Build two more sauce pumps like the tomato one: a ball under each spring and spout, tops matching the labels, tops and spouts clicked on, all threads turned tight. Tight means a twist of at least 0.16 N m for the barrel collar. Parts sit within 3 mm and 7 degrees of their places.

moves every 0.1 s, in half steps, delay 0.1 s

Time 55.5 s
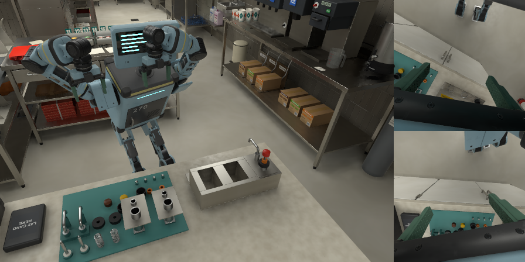C537 R386645501500600501580500560110e321616532 L456639525500600500580500560110e502617578

hold
R500496500e496504488 L500496500e502502494
R499484502e491506467 L499484502e503502486
R497470501e489498458 L497470501e502494482
R497458501498500499500e493484461 L497456501498500499500e497476490
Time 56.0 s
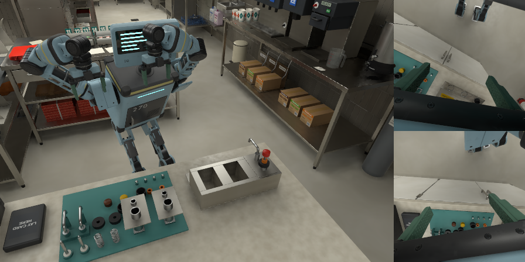C537 R386641501500600500580500560110e320616527 L456635525500600500580500560110e502616576

R499446502e497472471 L499446504e489458502
R499448504e500468481 L499446504e487452508
R499456504e498466489 L499454502e488456509
R499462502501500498500e496464494 L499462502501500498500e494460506
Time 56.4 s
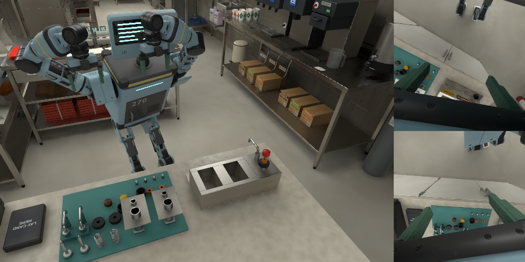C537 R386630502500600499580500560110e319609522 L455623526501600499580500560110e500607577

R500458500e495460496 L497460501499500497500e493458508
R499458502e496456499 L497458501e491456507
R499458502498500499500e496456501 L499456502e490456509
R500458500e496454501 L500458500e490458511
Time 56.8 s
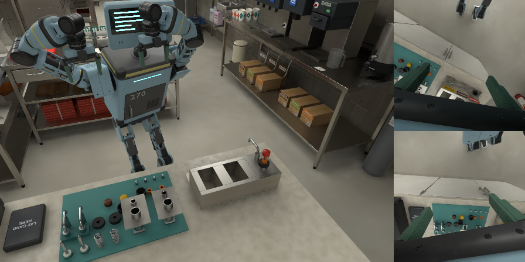C537 R385621502501600499580500560110e318600522 L455614526502600498580500560110e498597579

R500460500500500500500e497452503 L500460500e488460511
R501464498e499452504 L501466498e488462511
R503470497502500501500e499452504 L503472497502500501500e488468511
R505482493501500503500e501458503 L506484494e490474511
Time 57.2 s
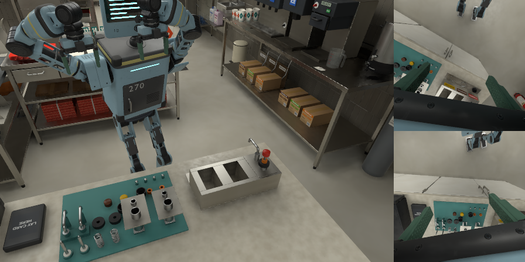C537 R386613502501600499580499560110e318589523 L455606526501600499580500560110e494589581

R505498491503500503500e504480495 L507500492503500503500e496490505
R505506493 L507508492
hold
hold
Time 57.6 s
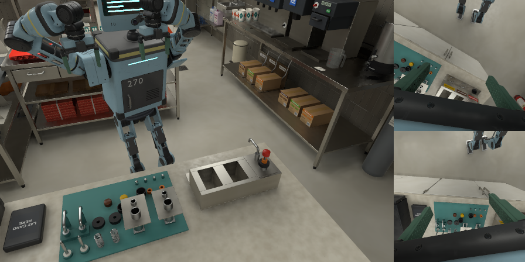C537 R387613500499600501580500560110e319587522 L456607524500600501580500560110e494588582

hold
L497498503
B505501499
B515503498
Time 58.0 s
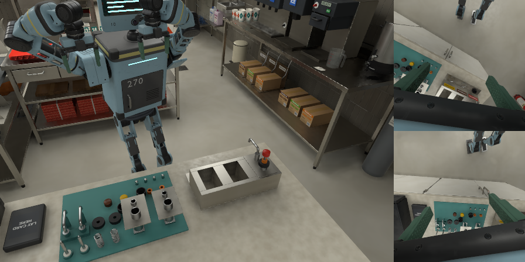C537 R386612501500600501580500560110e319587521 L456606525500600500580500560110e495588581

B526506496
B537508494
B547510492
B554511492
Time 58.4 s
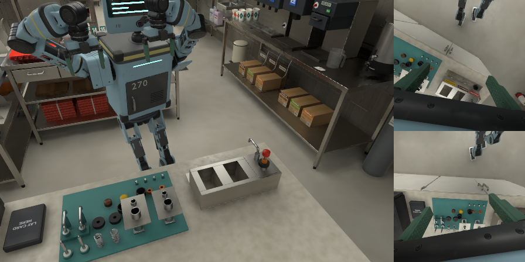C537 R396612491500600501581500559110e329587513 L466606514500600500581500558110e506588570

B559512491
B562512490
B563513490
B562513490
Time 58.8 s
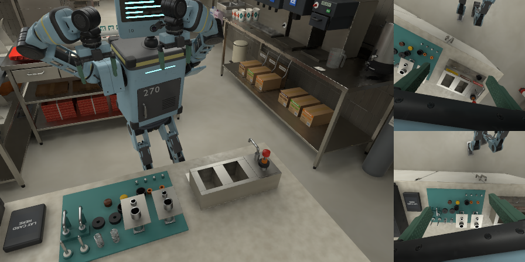C537 R414612473500600501583500556110e347587497 L484606494500600500583500556110e525588549

B559512490
B554511491
B547510493
B539508494
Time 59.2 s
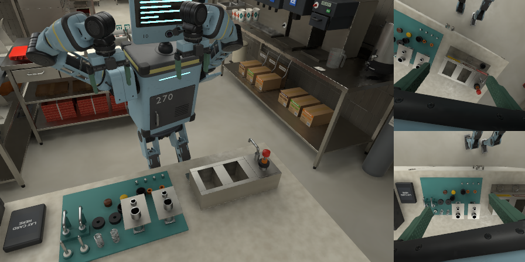C537 R429613456500600501584500554110e363587483 L500606475500600500584500554110e542588529

B529506495
B518504497
B507502499
hold
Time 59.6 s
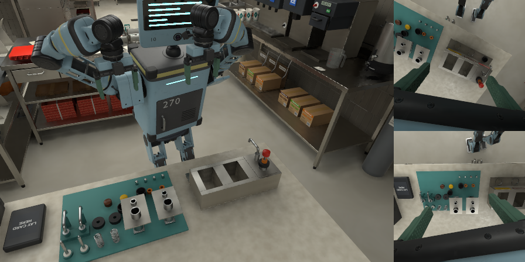C537 R435613449500600501585500553110e369587477 L506607468500600500585500553110e548588522

hold
hold
hold
hold
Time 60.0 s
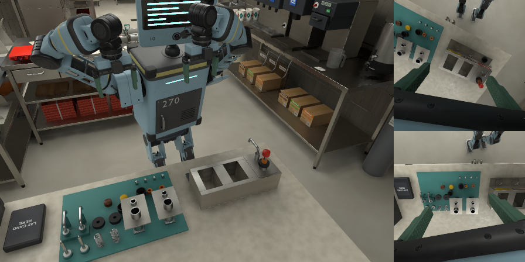C537 R434612451500600501585500553110e368587478 L505606469500600500585500553110e548588522

hold
hold
R499500502 L516508514e526496511
L536520523e553492529
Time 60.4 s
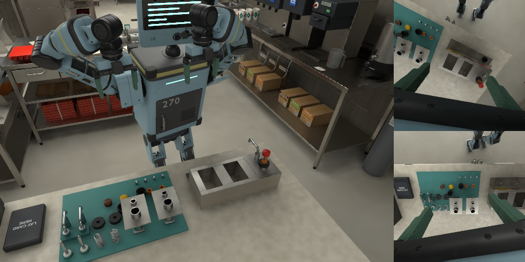C537 R434612450500600501585500553110e368587477 L506607470500600500585500553110e550588523

L552528533e567488545
Re500500500 L562532541e568484558
L562534545e569488563
L562534545e570504554
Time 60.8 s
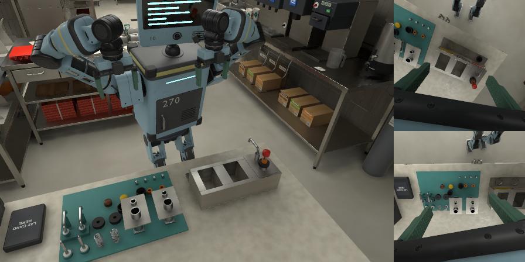C537 R434613450500600501585500553110e368587477 L519614478500600500585500553110e565585535

L563532544e566514547
L564532542e566520549
L563534544e562524547
L562534545e559526550
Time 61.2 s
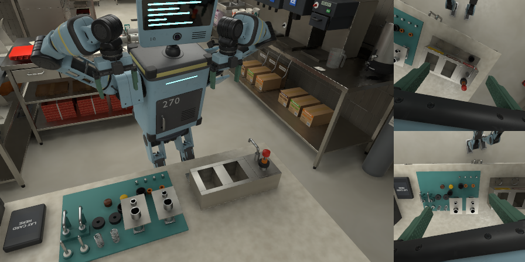C537 R434612450500600501585500553110e368587478 L533621488500600500585500553110e580589546

L563536544e555530547
L563534544e552530552
L563532544e547530559
L565536544e544534556
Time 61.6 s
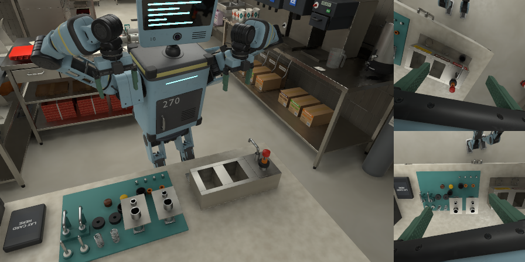C537 R434613450500600501585500553110e368587477 L547629498500600500585500553110e591596558

L565534544e541538557
L563534544e537538558
L563534544e532536560
L563536544
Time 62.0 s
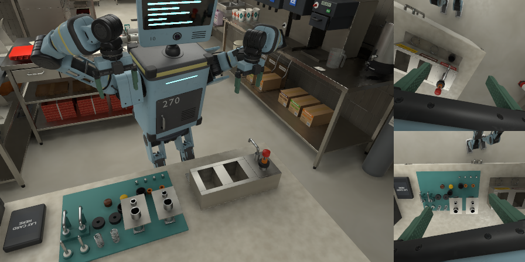C537 R434613450500600501585500553110e368587477 L561637507500600500585500553110e600604571

L563534544
L563532544
L562536545
L562536545e511540563
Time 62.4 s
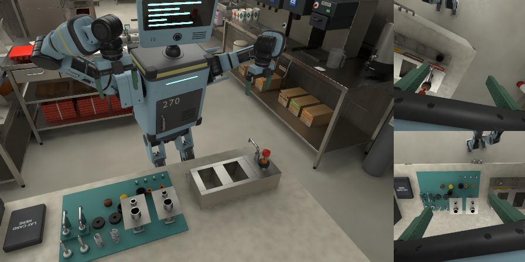C537 R434612450500600501585500553110e368587477 L575645517500600500585500553110e605614584

L563534544e506534561
L563534544
L561536543
L556530539
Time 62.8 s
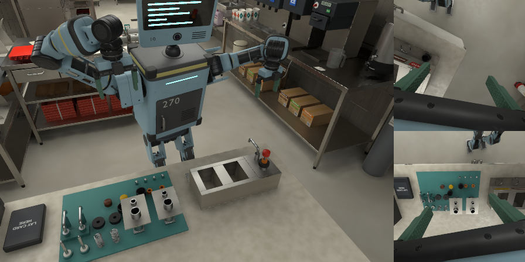C537 R434613450500600501585500553110e368587477 L589652526500600500585501553110e606623598

L542522530
L529516521
L516508510
hold
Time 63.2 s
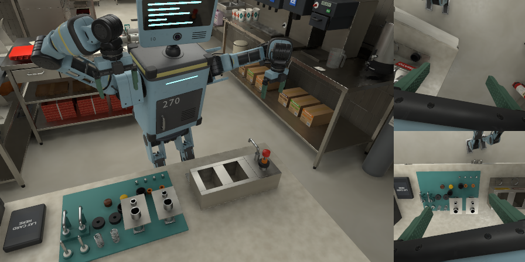C537 R434612451500600501585500553110e368587477 L596656531500600500585501553110e605627604

hold
hold
hold
R502500501501500498500
R504502499502502494500
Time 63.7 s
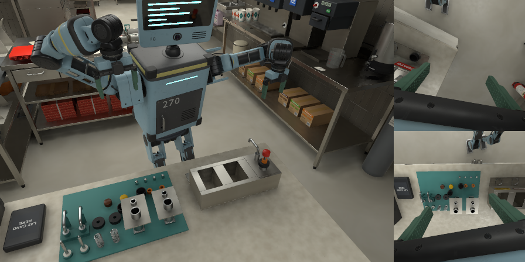C537 R434613451500600501585499553110e368587477 L596656531500600500585500553110e605627604

R506504500503502491500
R511506500507504487500e492506504
R515506501508506484500e490506505
R518506502509506480500e486510504
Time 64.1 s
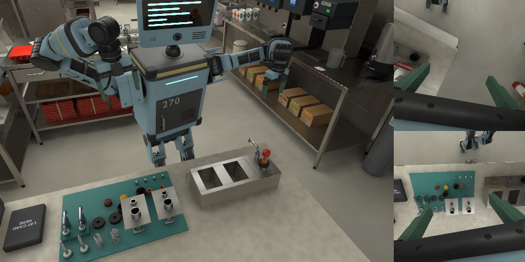C537 R437614450510599505586489550110e367589477 L596656531500600500585500553110e605627604

R523504502511508476500e484514503
R526504499512510472500e483518500
R529500497514512467500e480520502
R530496498515512463500e478522503
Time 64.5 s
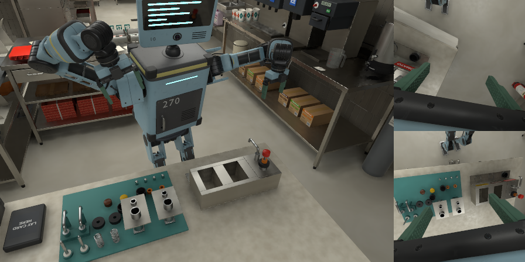C537 R442614451531594513584467542110e363592478 L596656531500600500585500553110e605627604

R534494495518514462500e478526501
R537488492521518459500e479528499
R538480488524520456500e478530501
R536472483527522454500e477534500
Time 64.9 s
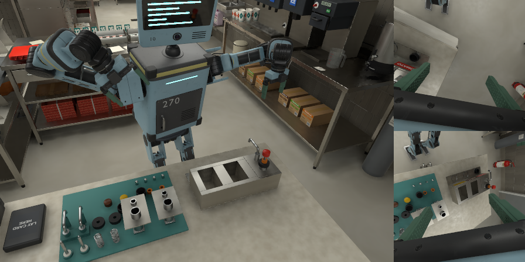C537 R450612449560577520574437524110e358598478 L596656531500600500585500553110e605627604

R534468476527524452500e478538496
R530462468531528449500e475540498
R525458458535530449500e478542496
R519454447538530448500e481544493
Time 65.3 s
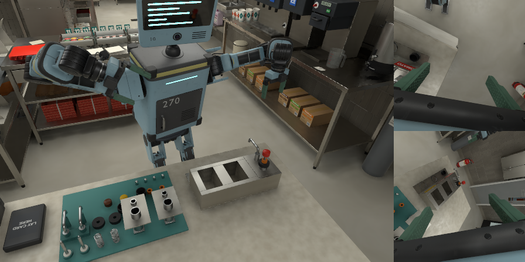C537 R457603442587544520546412492110e353606478 L596656531500600500585500553110e605627604

R512458436541532449500e482548491
R505458427546536448500e484548492
R496466416550536450500e487550489
R487478404553536451500e490552486
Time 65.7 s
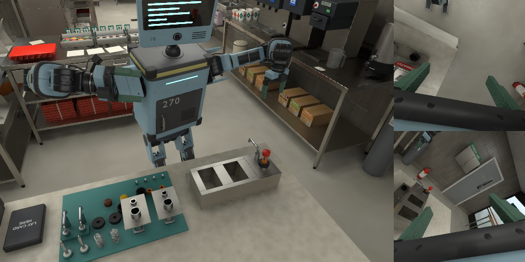C537 R458595426600503503504412453110e350616475 L596656531500600500585500553110e605627604

R482492396557536454500e493550485
R479512391562538458500
R478532388565538461500
R477554390568536465500
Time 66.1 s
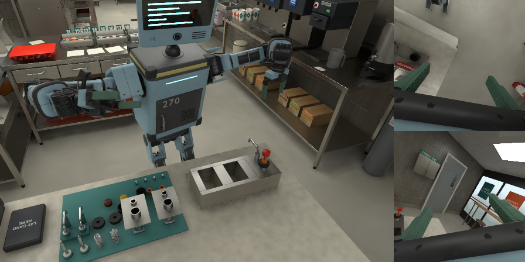C537 R454597403593478470463446424110e349627471 L596656531500600500585500553110e605627604

R480576395570534470500
R485598404573532475500
R492618414573532479500
R499634430576530484500
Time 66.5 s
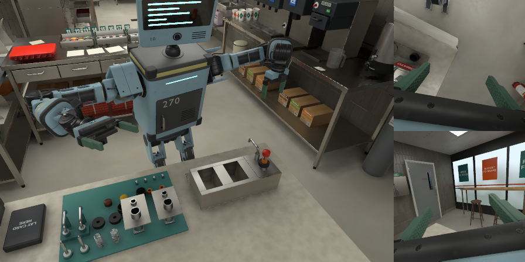C537 R451618382578486438438500422110e351637466 L596656531500600500585500553110e605627604

R506646447576528489500
R510652465577526493500e523536472
R511650481576524495500e525526471
R511644493577526498500e528524470
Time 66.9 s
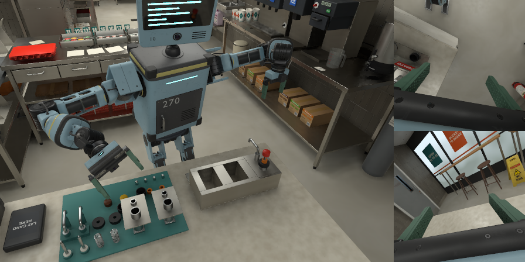C537 R453649373564522427426544448110e356645460 L596656531500600500585500553110e605627604

R511640504577528500500e533524467
R507612511570530499500e535516468
R503600516570532499500e537512467
R498580516566534498500e537506467
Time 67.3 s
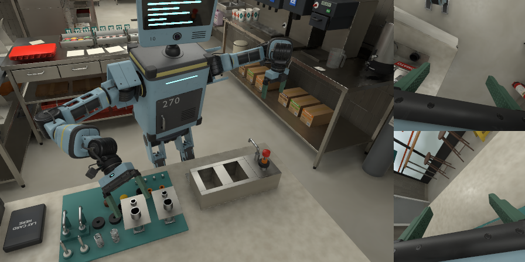C537 R455676375549560437420560496110e364649453 L596656531500600500585500553110e605627604

R497558516561536501500e539496467
R494544517556538503500e539494469
R491524518552540504500e538486471
R491516520547540504500e537484473
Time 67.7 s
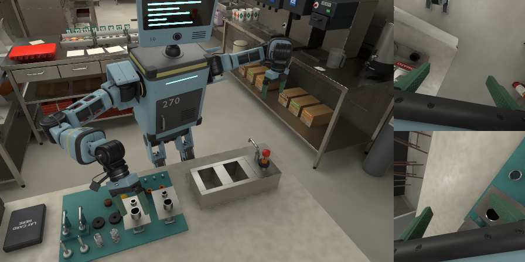C537 R454686379533584457426551544110e372648446 L596656531500600500585500553110e605627604

R491500518540538506500e534480476
R491494520535534508500e533478480
R491490520533532509500e532478482
R491484520529530508500e529474483
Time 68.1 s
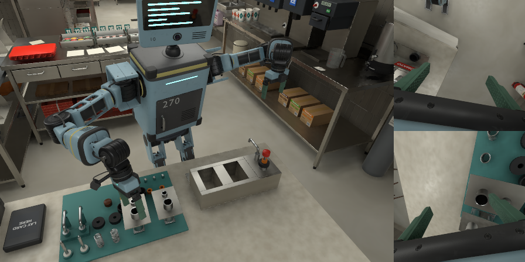C537 R452685383519595476440531574110e379643442 L596656531500600499585500553110e605627604

R491486520526528509500e526478486
R491478518522524510500e523478489
R492474516518522510500e520476490
R492480516516520510500e518480491
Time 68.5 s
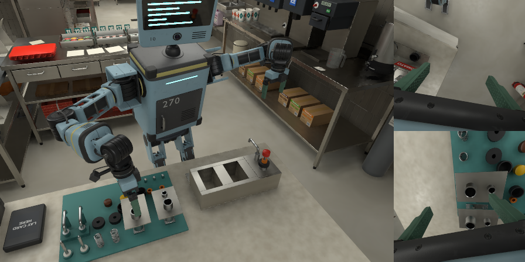C537 R450681387508599490454513588110e384638439 L596656531500600500585500553110e605627604

R493480514514516507500e515484495
R493480513511514506500e515484495
R495486509508512507500e512486496
R495490507507508505500
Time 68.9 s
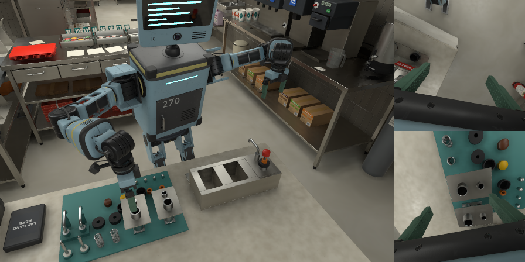C537 R448677390502600498464502593110e387634438 L596656531500600500585500553110e605627604

R498492506505504504500
hold
hold
hold
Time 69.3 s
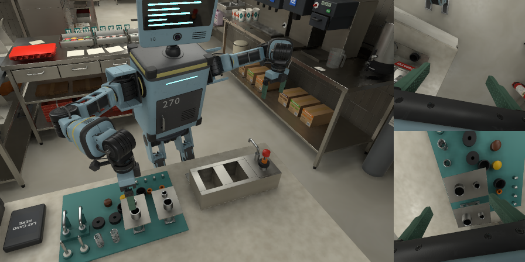C537 R448676391500600500466500594110e388634438 L596656531500600500585500553110e605627604

R517502506500500500460
R536508513500500500460
R555522517500500500460
R569536522500502500465
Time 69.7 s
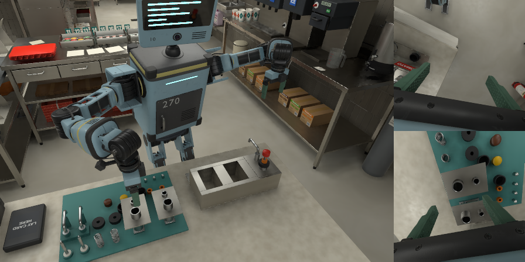C537 R455678393500600500466500594073e392635437 L596656531500600500585500553110e605627604

R576544525
R574548526e545510488
R564546523e539508491
R551538518
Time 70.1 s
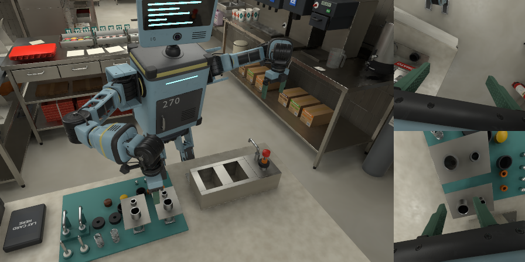C537 R470688399500600500467500594052e401637434 L596656531500600500585500553110e605627604

R534530512
R521518505
R511512504
R504508501
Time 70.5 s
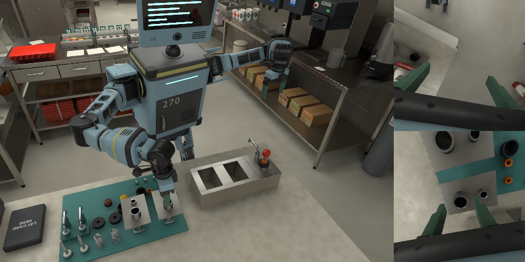C537 R476693401500600500467500594052e405639433 L596656531500600500585500553110e605627604

hold
R500500500
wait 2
R506514502500498500494
R509530503
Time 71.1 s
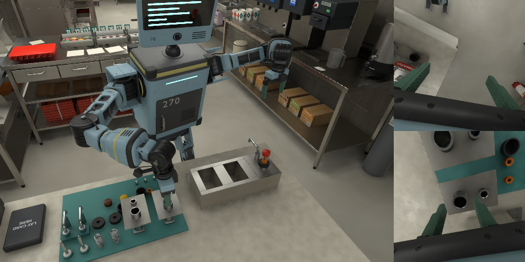C537 R476693401500600500467500594052e406640433 L596656531500600500585500553110e605627604

R507540505
R504538501
R502532501
R500522500
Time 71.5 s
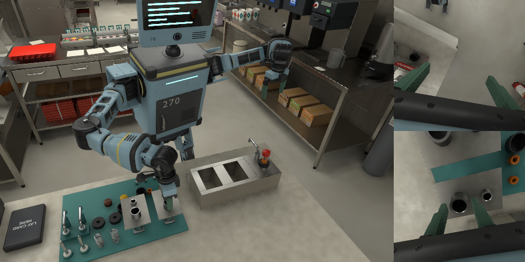C537 R478702401500600500466500594046e407644433 L596656531500600500585500553110e605627604

R500512500
hold
R500500500
hold
R500500500500500500460
R500500500500500500460
